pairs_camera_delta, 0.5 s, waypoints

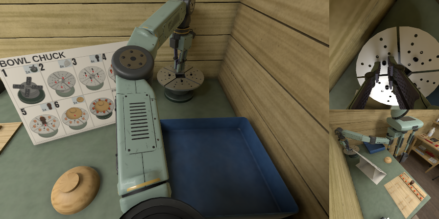R 65 -204 707, -1 71 71, 66 53 -53, 16. Base. Head -2 45. Camera 1330, 0 -71 -71

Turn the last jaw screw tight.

position x=+0 y=-1 z=+1 rotation rx=+0.0 ry=+9.2 rz=+8.8 grip=-16 | base forward=+0 left=+0 turn_left=+0.0 | head pan=-0.1 tilt=+0.1
